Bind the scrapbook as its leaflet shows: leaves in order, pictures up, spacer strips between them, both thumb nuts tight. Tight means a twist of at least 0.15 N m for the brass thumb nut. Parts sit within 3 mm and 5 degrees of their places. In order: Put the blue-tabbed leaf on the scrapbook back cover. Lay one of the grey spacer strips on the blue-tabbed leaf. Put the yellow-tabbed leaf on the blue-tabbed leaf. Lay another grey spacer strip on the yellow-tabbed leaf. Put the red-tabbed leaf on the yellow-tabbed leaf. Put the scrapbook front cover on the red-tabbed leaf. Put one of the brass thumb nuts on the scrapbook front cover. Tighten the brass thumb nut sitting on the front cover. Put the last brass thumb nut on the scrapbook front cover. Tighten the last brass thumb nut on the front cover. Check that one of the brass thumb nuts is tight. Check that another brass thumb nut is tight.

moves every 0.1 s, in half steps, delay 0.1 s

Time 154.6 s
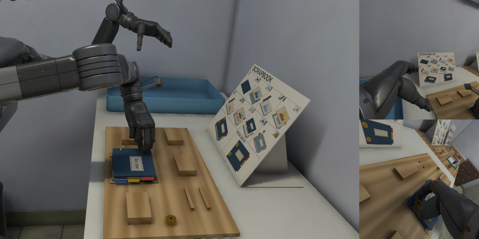C522 R482623492500600500533500405017t514530624i523562625m506563625r490543556l478542551e456552443 L480561583532566432406528482096t515512623i521394624m504394625r487393622l472396602e404606613

R497500499501552502500t502508498i500497499m500496498e493488534
R499500498501500502500t500501500i500499500m500499500
R499500498503452501500t500499500i500501500m500501500
R499500498502414499500t500498500m500501500e492472460
R497500499502392499500t500498500i500502500m500502500
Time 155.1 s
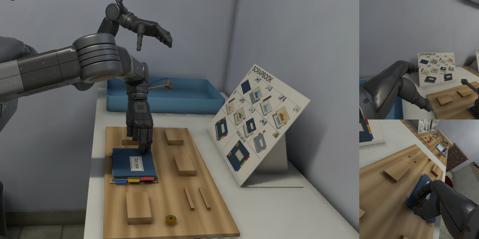C522 R482623492500600500542500409021t515528625i523563626m506564626r490543556l478542551e455547443 L480562583532565432406528482096t515512623i521394624m504394625r487393622l472396602e404606613

R497500499500384500500t499498500i500503500m500503500
R497498499500384500500t500495500i500508500m500507500r500498502l500499502e489484415
R497498499500382500500i500508500r500499504l500499503
R496498499502382499500i501508500r500498507l501498506e482502394
R497498497502384499500t500499500i501502500m500501500l500499504
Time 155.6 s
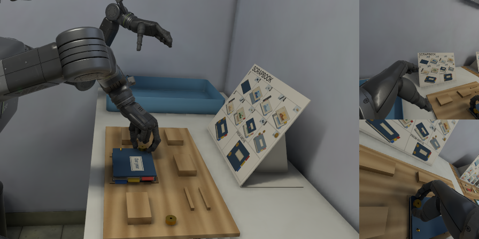C522 R481623492499600500600500490033t515523625i523572625m506571625r490542560l478540554e451544421 L480562583532565432406528482096t515512623i521394624m504394625r487393622l472396602e404606613

R499498496500388500500i500499500r500500504l500500503e475518399
R499500496500400500500r500500502l500500502e477518421
R499498496503410501500i500498500r500500502e476504445
R499498496503420501500
R501498497502430499500r500500501l501500501
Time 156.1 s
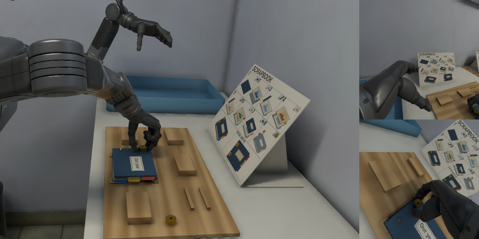C522 R481623492499600499571501570033t515523625i524570625m506571625r490541565l478540558e445546403 L480562583532565432406528482096t515512623i521394624m504394625r487393622l472396602e404606613

R501498497502434499500r500499501e500534477
R501498497500436500500e510564475 Le504502499
R501498497499430498500l500499501e517586481
R501498496501424497500
R499500496502420499500
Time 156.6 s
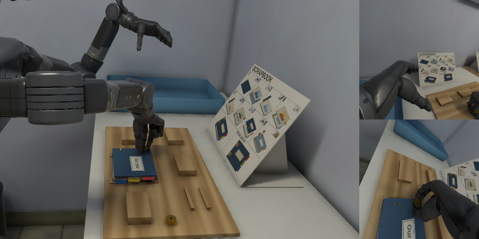C522 R481623491500600499518501598033t515523625i524570625m506571625r490540566l479539559e447562398 L480562583532566432406528482096t515512623i521394624m504394625r487393622l472396602e405606613

R499498498500412500500
R497498499500400500500e532538556
R497498499500390500500
R498498501502384499500
R498500501502382499500e534514609
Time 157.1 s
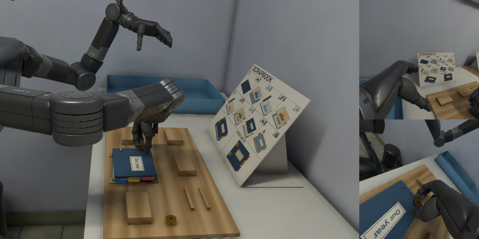C522 R481623491500600500434500575033t515523625i524570625m506571625r490540566l478539560e456572413 L480562583532566432406528482096t515512623i521394624m504394625r487393622l472396602e404606613

R500500500499384498500t500502500i500499500m500499500
R499498498499398498500t500506500i500495500m500493500
R497500499499422498500i500495500m500495500e509496575
R499500496499452498500t500505500i500495500m500495500
Rt499505500i500495500m500495500
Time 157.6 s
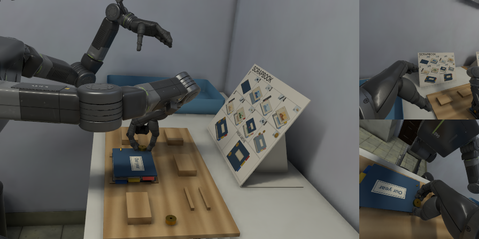C522 R481623492500600501400500507022t515528625i524565625m506565625r490540566l478539560e460572433 L480562583532565432406528482096t515512623i521394624m504394625r487393622l472396602e404606613

R499498496497496499500t500502500i500497500m500498500
Rt500504499i499498499m500498499
R499500498t501509497i499497499m500496498r500500497l501500498
Rt501512496i499495498m500495497
Rr500500497l501501497
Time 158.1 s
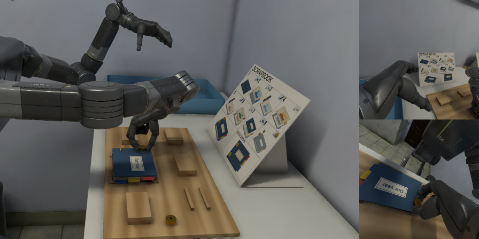C522 R481623491500600500400500505017t515531624i524563625m506564625r490540564l479539558e460572434 L480562583532565432406528482096t515512623i521394624m504394625r487393622l472396602e404606613

R499498498500516500500t501512497i499493498m500493498r500500497l501500497
R499496498500540500500t500508498i499495499m500495499r500500497l501500497
R499496496502572499500t500507498r500500497l500500498e495502436
R497496497502598499500r500500497l500500498
R497496497500614500500t501508498l500500498e475492392
